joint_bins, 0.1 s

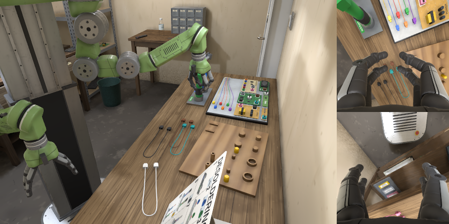R joints -15 -56 58 111 118 150 48, 272 -146 842, 0 0 -100, 9 100 0, 126, tips 18 -74 147, 18 74 147, -18 74 147, -18 -74 147. L joints 49 -17 95 40 117 142 -106, 346 555 969, -1 19 -98, 100 3 0, 24, tips 19 21 146, 18 -19 146, -18 -19 146, -18 19 146. Torso joints 679. Base. Camera 959 -232 1427, -63 58 -51, 69 72 -3

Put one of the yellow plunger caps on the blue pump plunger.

128 128 128 128 128 128 128 255 128 128 128 128 128 128 128 128 128 128 128 128 115 127 121 135 128 121 139 58 128 128 128 128 128 128 128 128 128 128 128 128 128 128 128 128
